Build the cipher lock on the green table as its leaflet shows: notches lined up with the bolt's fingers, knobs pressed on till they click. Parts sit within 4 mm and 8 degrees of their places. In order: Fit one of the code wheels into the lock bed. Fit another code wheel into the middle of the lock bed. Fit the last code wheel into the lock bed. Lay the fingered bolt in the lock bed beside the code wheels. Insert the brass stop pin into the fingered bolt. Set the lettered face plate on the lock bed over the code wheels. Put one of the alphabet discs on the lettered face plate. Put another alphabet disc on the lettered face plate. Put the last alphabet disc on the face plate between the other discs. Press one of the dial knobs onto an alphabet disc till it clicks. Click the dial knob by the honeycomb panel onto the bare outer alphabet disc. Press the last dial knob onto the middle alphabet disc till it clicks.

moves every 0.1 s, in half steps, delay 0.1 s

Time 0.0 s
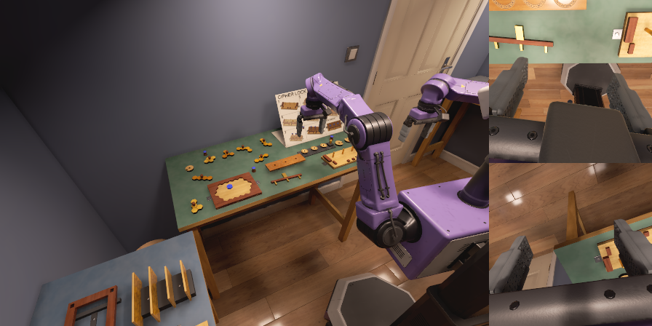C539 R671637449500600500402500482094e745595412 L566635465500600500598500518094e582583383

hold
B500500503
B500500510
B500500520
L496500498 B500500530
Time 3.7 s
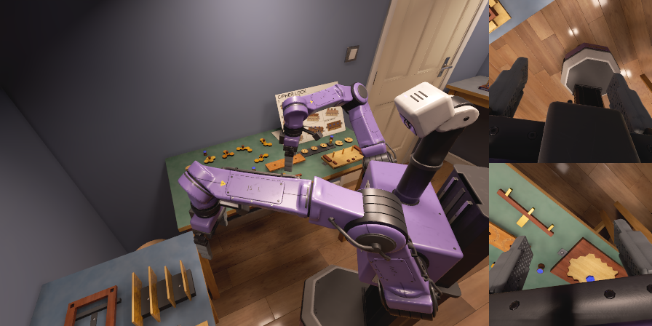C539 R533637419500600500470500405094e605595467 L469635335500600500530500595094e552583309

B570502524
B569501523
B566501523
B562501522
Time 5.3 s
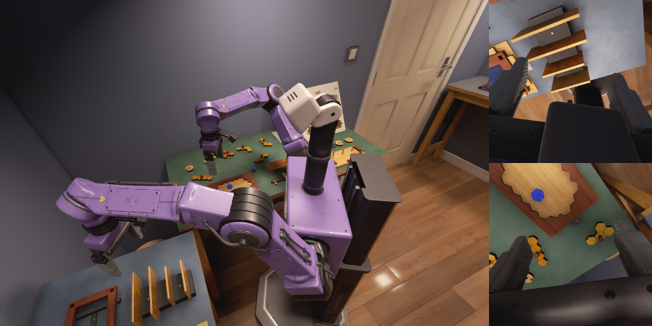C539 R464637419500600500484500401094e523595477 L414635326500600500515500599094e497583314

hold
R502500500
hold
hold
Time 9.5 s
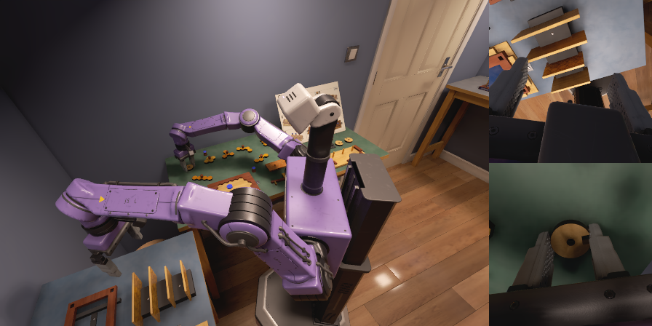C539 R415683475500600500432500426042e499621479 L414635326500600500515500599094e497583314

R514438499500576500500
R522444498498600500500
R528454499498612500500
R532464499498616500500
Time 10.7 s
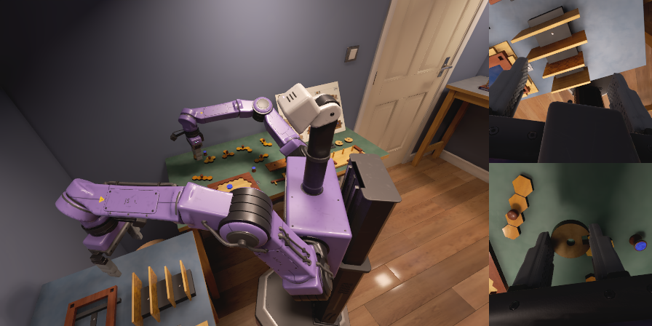C539 R432666474499600500467500594042e515612488 L414635326500600500515500599094e497583314

R540500500500618500500
R540498498500618500500
R540498498498618500500
R540500498500618500500
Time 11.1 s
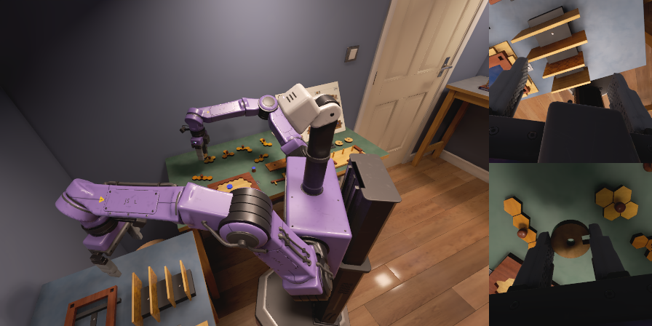C539 R439666474499600500540500592042e521612492 L414635326500600500515500599094e497583314

R540500498500618500500
R542500498500618500500
R544500498498618500500
R546500499498618500500
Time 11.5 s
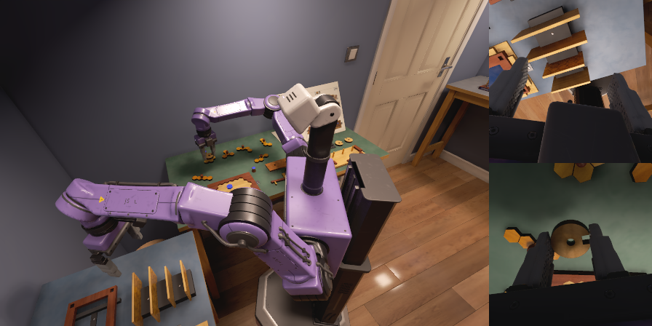C539 R446666473499600501587500549042e526613495 L414635326500600500515500599094e497583314

R549500497498616498500
R551500497500612498500
R547500497500592498500
R538500498500566500500
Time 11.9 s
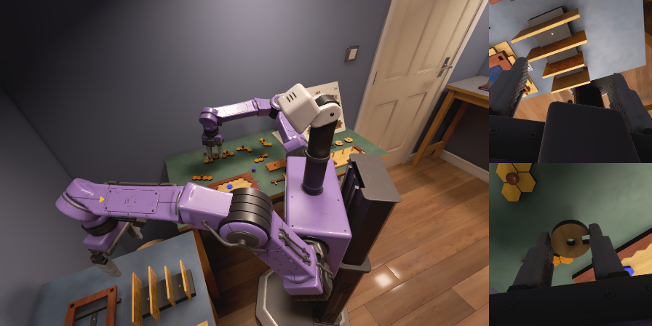C539 R456666473500600500596500472042e535617500 L414635326500600500515500599094e497583314

R526500499500538500500
R514500499
hold
hold
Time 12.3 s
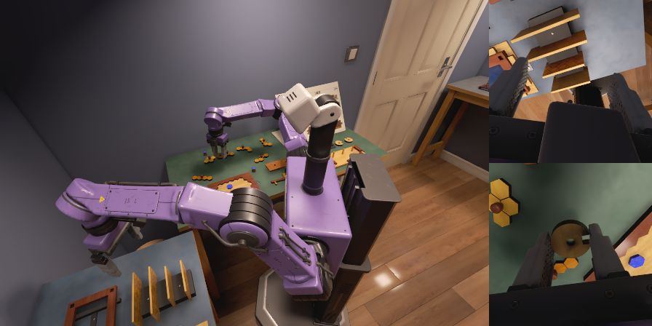C539 R459666473500600500590500457042e538619501 L414635326500600500515500599094e497583314

hold
B498500497
B492500489
B484500476
R506498503 L506496503 B476501462
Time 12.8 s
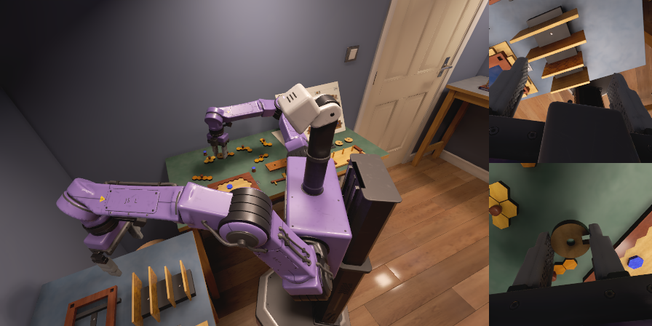C539 R463666474501600501589500455042e545619501 L414636328500600500517500599094e498583315

B468502450
L504496504 B461502441
B456503435
R504498498500502500500 B452503429
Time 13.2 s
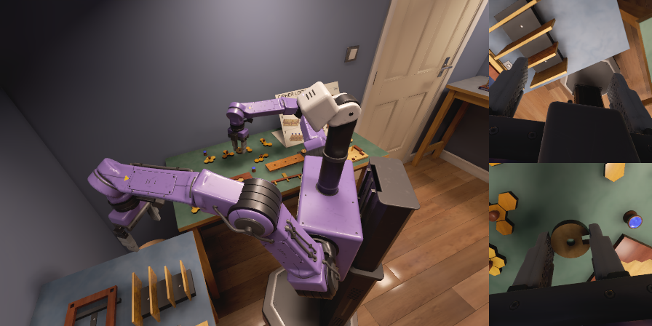C539 R489666484500600500583500444042e571619500 L422635345500600500529500596094e503583320

L502500500 B449504424
R504498499 B447504423
B447504422
B449504426
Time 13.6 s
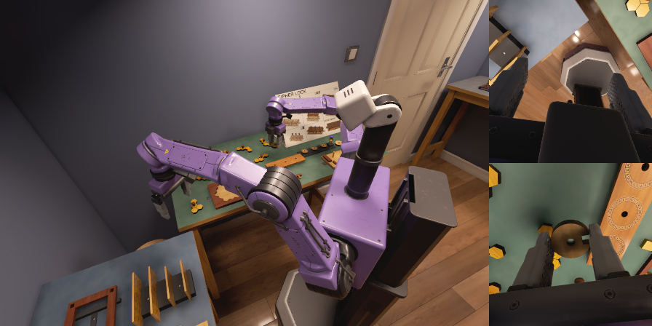C539 R543666491500600500566500424042e632619484 L444635374500600500552500585094e516584331

B452503430
B456503437
R496500500 B462502444
L497502499 B469502453
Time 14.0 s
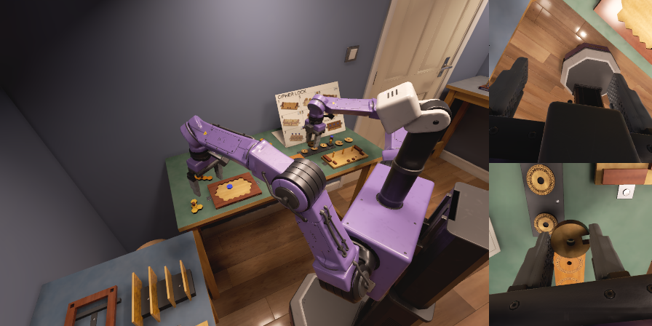C539 R587666486500600500549500413042e671619462 L466635392500600500569500573094e528584335

L497502499 B476501465
L494502499 B484501477
R494500499 B493501490
R493500500 L493502497
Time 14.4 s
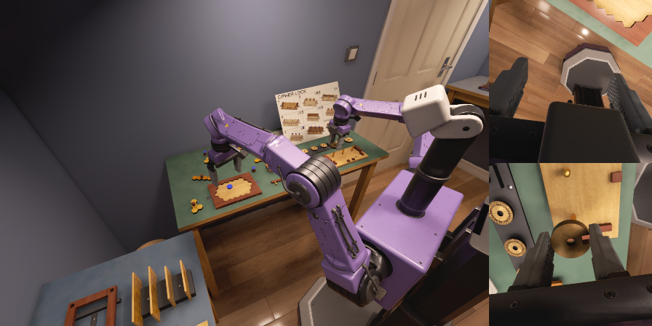C539 R607666481500600500540500408042e685619452 L477635398500600500575500566094e532583336

R494502502499498498500
hold
hold
R502498499501500502500
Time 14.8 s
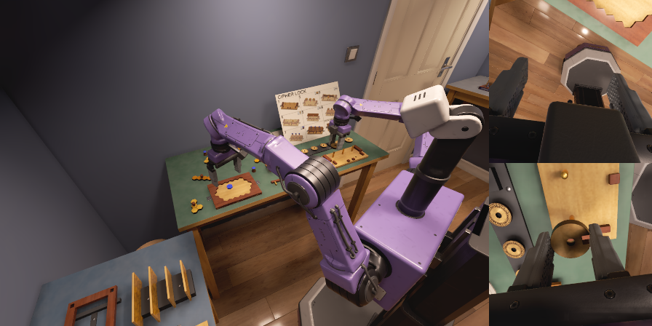C539 R606666482501600500541499409042e684619453 L476635398500600500575500566094e532583335

hold
hold
hold
hold
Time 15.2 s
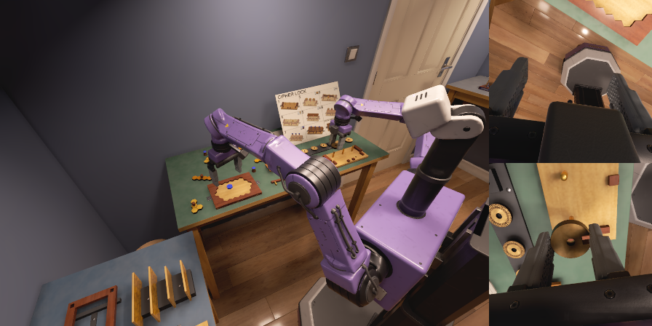C539 R606666482500600500541500409042e684619452 L477635399500600500575500566094e532583336

B500500500
Le484502487
Le462508470
Le445514458
Le440520459
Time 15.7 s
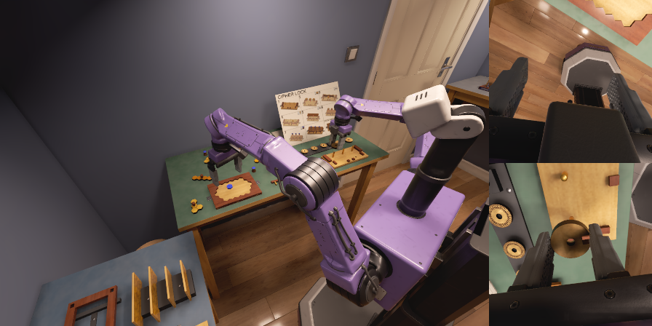C539 R606666482500600500541500409042e684619452 L477635399500600500575500566094e527585331

Le440526461
Le440530466
Le441536470
L500500500e443540476
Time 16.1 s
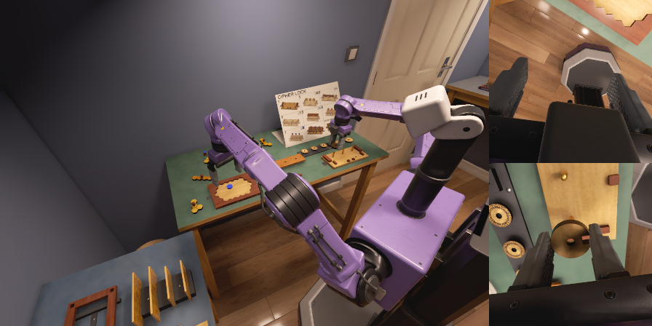C539 R606666482500600500541500409042e684619452 L477635399500600500575500566094e519588326

Le446544481
Le449546486
Le452546489
R500506500500502500500 L503502491
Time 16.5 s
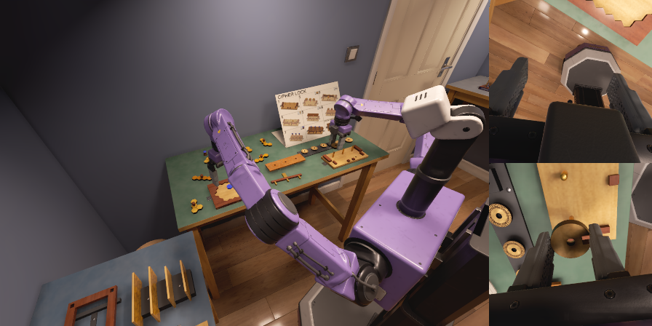C539 R606666482500600500541500409042e684619452 L477635399500600500575500566094e508596322

R499512498500504500500 L507504476e479518469
R499518498500506500500 L516506445e487510439
R499518498500506500500 L526508417e484518409
R499512498 L533512388e488524383
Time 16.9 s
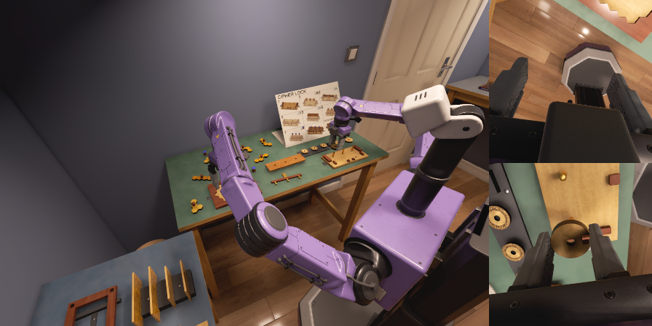C539 R606668482500600500539500408042e684620453 L478636393500600500575500566094e503601312

L536516371e493536369
L541518361e495554365
L542518360e492582375
L541518368e489598396
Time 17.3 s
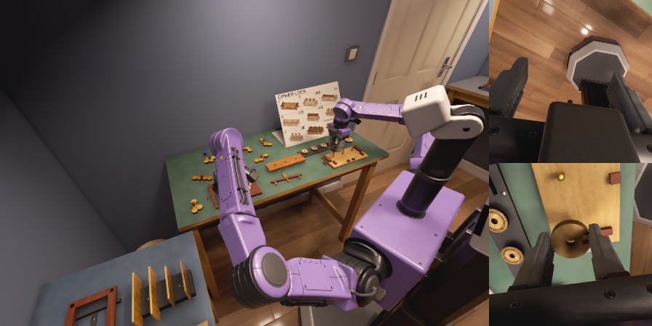C539 R606670481500600500537500407042e684620453 L484638372499600501575500566094e502607293

L534516383e494598417
L526512410e499576442
L519508439e502550464
L512504468e502526482
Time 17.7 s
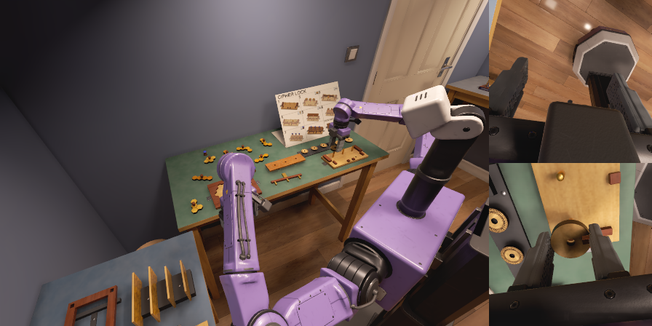C539 R606669481500600500537500407042e684620453 L490641351499600501575500566094e500625276

R500502500
hold
hold
hold
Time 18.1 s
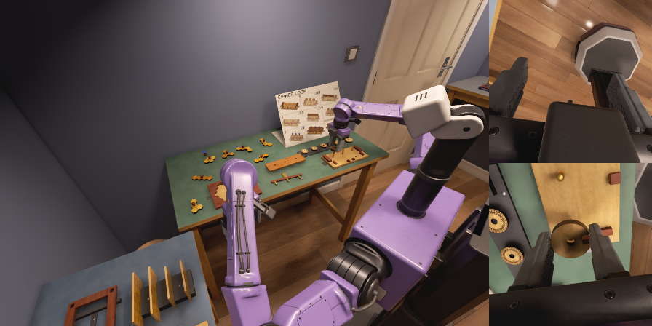C539 R606670481500600500537500407042e684620453 L492641347500600500575500566094e501628274

R499504498499500503500
R499508498
R499516498499502503500
R500522500
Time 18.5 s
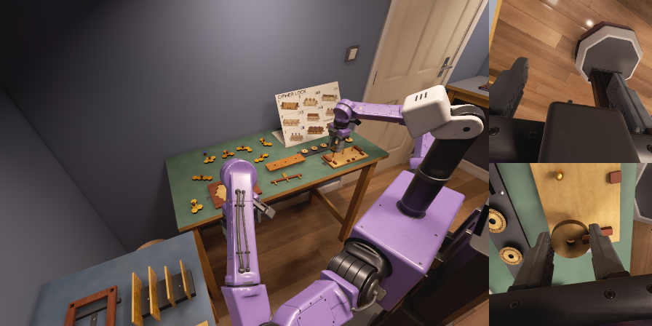C539 R606671481499600500537500407042e685621453 L492642347500600500575500566094e501628274

R500526500
R500526500
R500526500
R502526499
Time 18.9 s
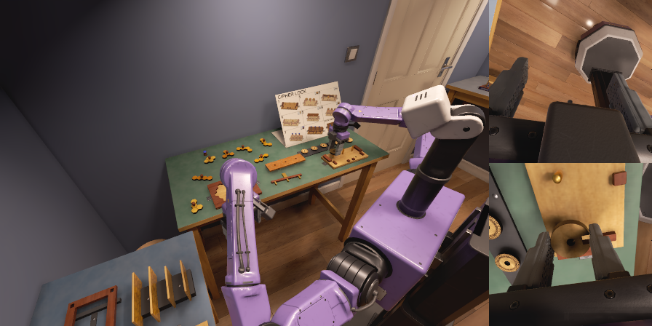C539 R606675481499600500537500407042e685623454 L492642347500600500575500566094e501628274

R500526500
R500526500
R500524500
R500522500
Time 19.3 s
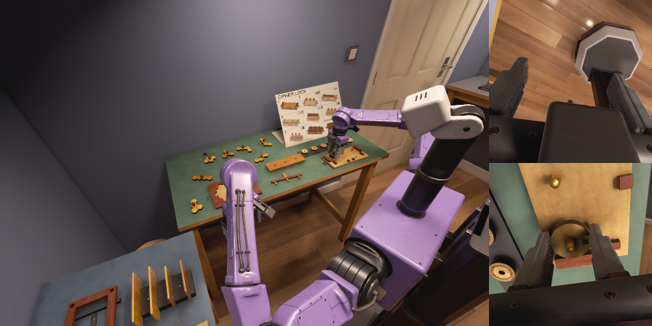C539 R606680481499600500537500407042e686625454 L492641347500600500575500566094e501628274

R500514500
hold
hold
hold
R500500500500500500511
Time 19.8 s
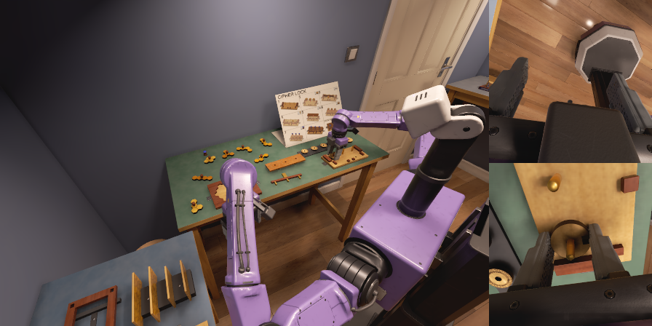C539 R606682481499600500537500407042e686625454 L492641347500600500575500566094e501628274

hold
hold
hold
R500492500
R500478500
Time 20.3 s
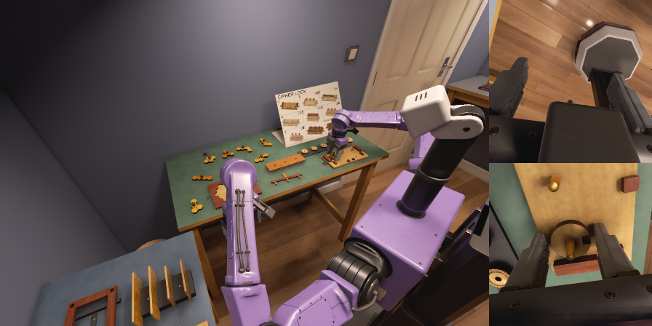C539 R606682481499600500537500407053e686625454 L492642347500600500575500566094e501628274

R505460507500486500500
R511442517500462500500
R519440531500434500500
R524450542500410500500 L500500500
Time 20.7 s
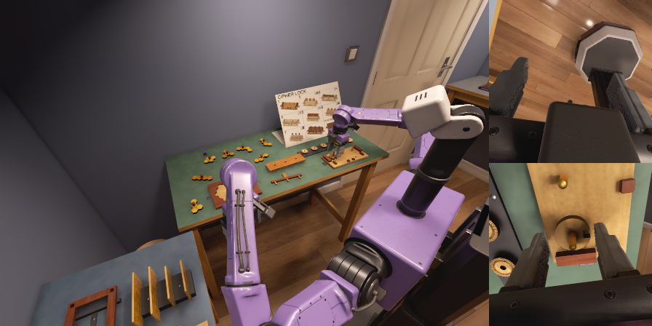C539 R607675483499600500550500413053e686623453 L492642347500600500575500566094e501628274

R528468548500396500500
R529480553500388500500
R529488553502386499500
R528492548502386499500
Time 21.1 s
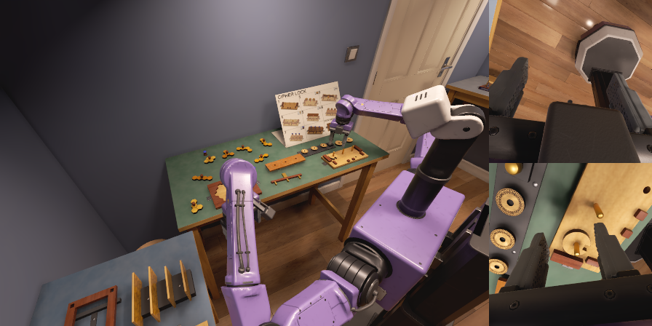C539 R611669491499600498588500453053e686621452 L492642347500600500575500566094e501628274

R527496547502388499500
R527500547502388499500
R527504550502388499500
R529506550502386499500
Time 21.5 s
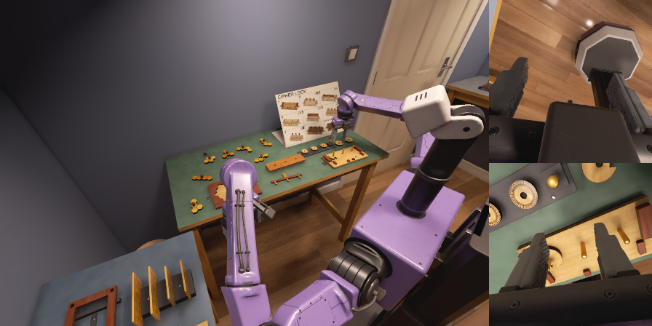C539 R616668500500600499598500522053e685619452 L492642347500600500575500566094e501628274

R529510550501386502500
R529516550501386502500
R527526550503392501500
R524536546502398499500
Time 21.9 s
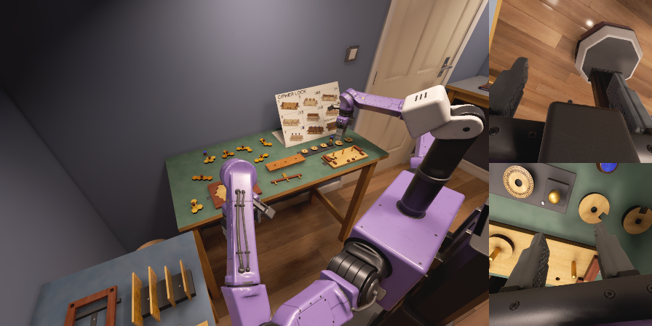C539 R621670509500600499559501581053e683618453 L492642347500600500575500566094e501628274

R518542534502418499500
R511540519500448500500
R506530508501474502500
hold
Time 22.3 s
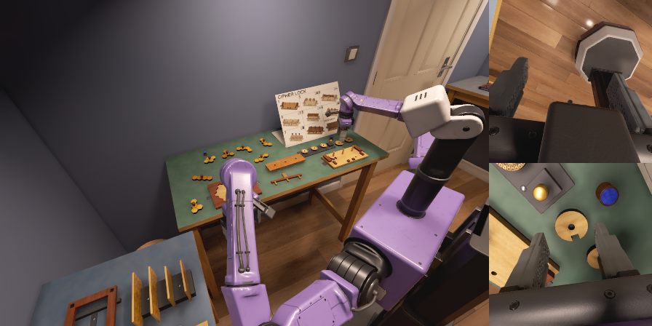C539 R625677515500600500509500600053e682620454 L491642347500600500575500566094e501628274

R500504500
hold
hold
R501516497499500498507
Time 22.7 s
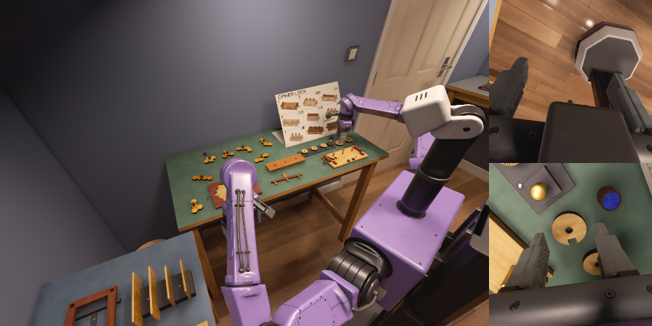C539 R625679516500600500505500600053e683621454 L492642347500600500575500566094e501628274

R501532497
R501540497
R500536500
R500524500
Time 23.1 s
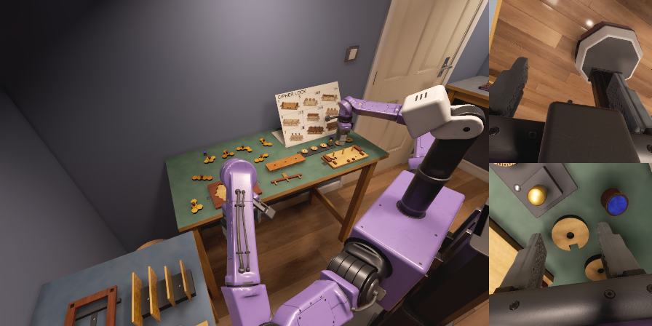C539 R625684515501600499505501600060e683623455 L492642347500600500575500566094e501628274

hold
hold
hold
R502500499500502500460
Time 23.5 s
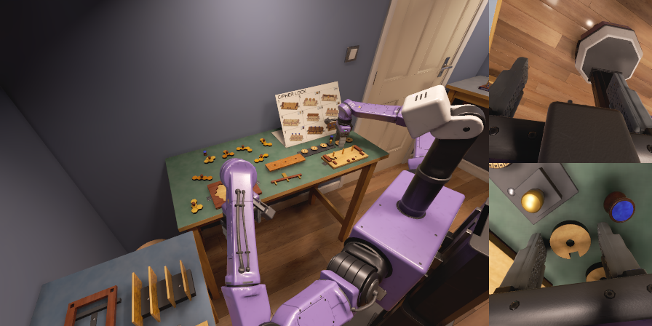C539 R625686515500600500505500600060e683624455 L492642347500600500575500566094e501628274

R502500499500502500460
R500500500500500500460
R500498500500500500490
R500496500500500500490
R500484500500500500490
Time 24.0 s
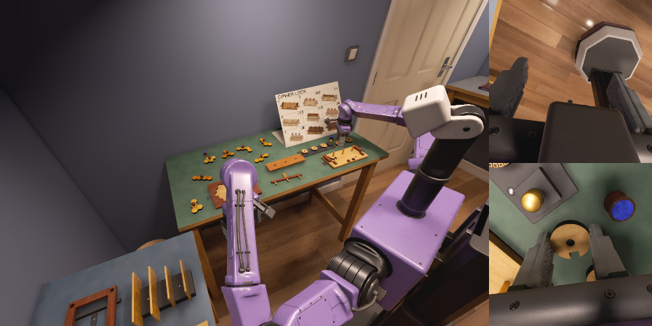C539 R625686515500600500506500600042e683624455 L492642347500600500575500566094e501628274

R499468496500504500500
R497442488500522500500
R495424475502544499500
R492424452500574500500
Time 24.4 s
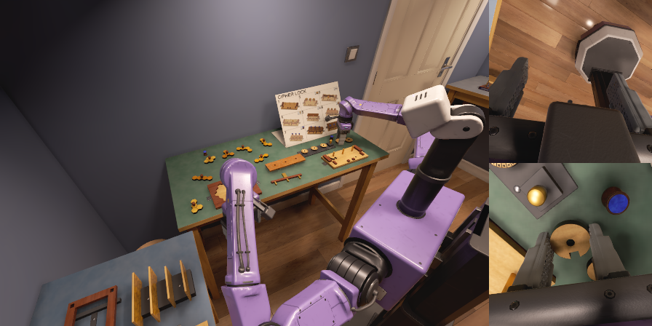C539 R625679514500600500514500599042e684621454 L492642347500600500575500566094e501628274

R488436433500596500500
R485458418498608501500
R483476412500610500500e536536492
R483494412500602500500e535552498
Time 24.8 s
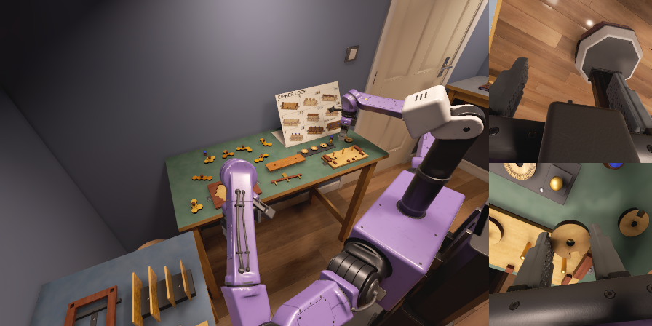C539 R623669504500600500560500580042e688620451 L492642347500600500575500566094e501628274

R484506416498588501500e528556502
R488516436498562501500e518544502
R493522458497534499500
R498520479499514498500
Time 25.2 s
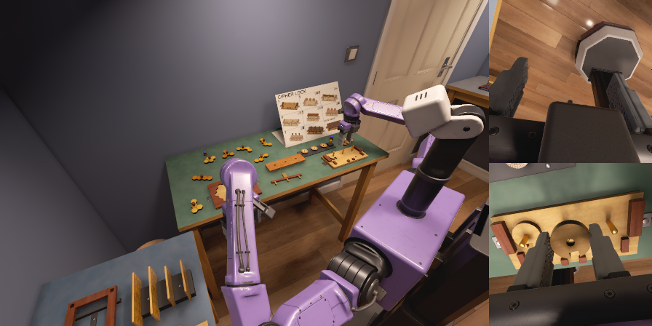C539 R620669489500600500594500535042e693629451 L492641347500600500575500566094e501628274

hold
hold
hold
R501502502
R501508502498500501500
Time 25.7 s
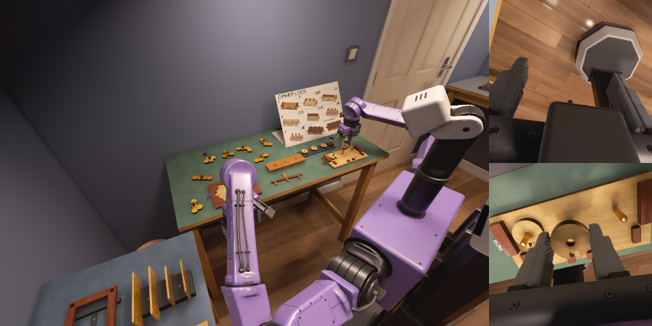C539 R620671487501600500596499529042e694631451 L492642347500600500575500566094e501628274

R501514502
R500520500
R500522500
R500524500
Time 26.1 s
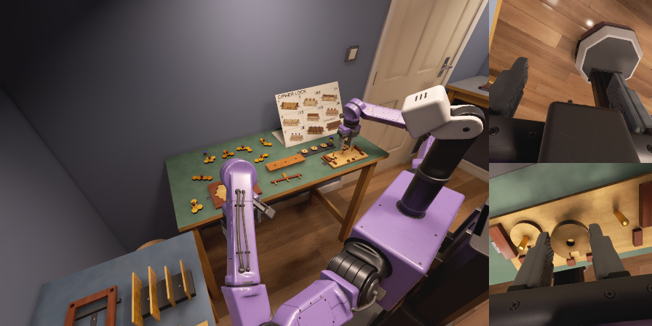C539 R620674487500600499596500529042e694632451 L492642347500600500575500566094e501628274

R500524500
R500524500
R500524500
R500522500
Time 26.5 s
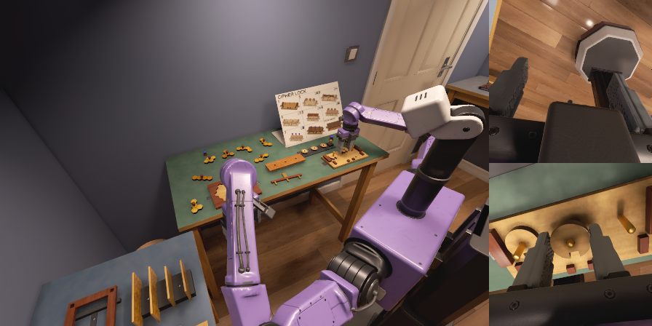C539 R620678487500600499596500529042e695634451 L492642347500600500575500566094e501628274

R500522500
R500520500
hold
hold
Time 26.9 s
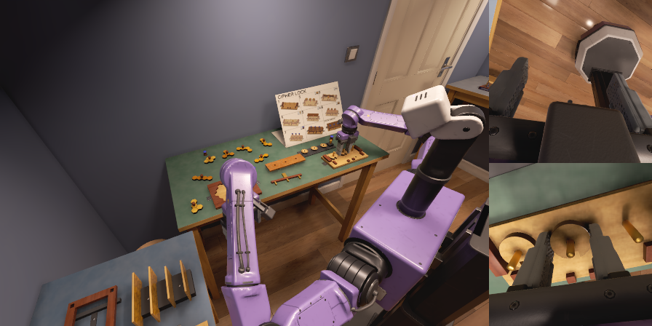C539 R620682487500600499596500529042e695635451 L492642347500600500575500566094e501628274

R500500500
hold
hold
R500500500500500500511
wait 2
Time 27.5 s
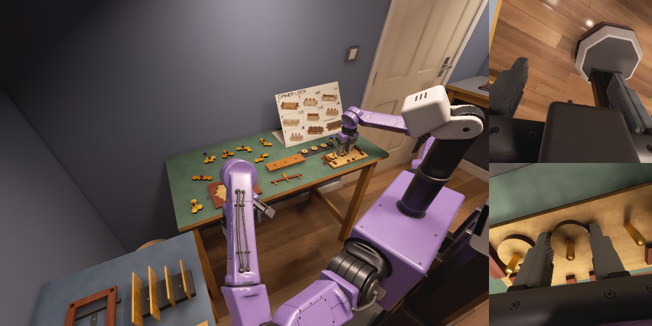C539 R620683487500600499596500529053e695635451 L492642347500600500575500566094e501628274

hold
R500492500
R500480500
R505460507500508500500
